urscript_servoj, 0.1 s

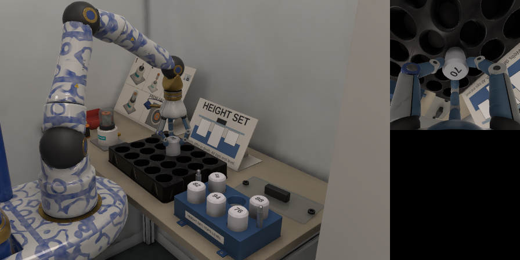R joints -50 31 -48 108 28 54 -11, 485 93 103, 0 0 -100, 100 0 0, 44, tips 0 -30 146, 27 16 146, -25 15 146. Torso joints 531. Base. Camera -319 -881 673, 63 68 -39, 74 -68 2
servoj([-0.8722, 0.5365, -0.8402, 1.8790, 0.4908, 0.9415, -0.1987])
rq_move(176)
set_thumb([0.000, -0.030, 0.146])
set_index([0.027, 0.016, 0.146])
set_middle([-0.025, 0.015, 0.146])
set_torso([0.531])
set_base([0.000, 0.000, 0.0000])

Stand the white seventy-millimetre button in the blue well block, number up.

servoj([-0.8913, 0.4746, -0.8745, 1.8471, 0.4260, 1.0156, -0.1829])
rq_move(202)
set_thumb([0.000, -0.018, 0.142])
set_index([0.011, 0.007, 0.140])
set_middle([-0.011, 0.006, 0.140])
set_base([0.000, 0.000, 0.0001])
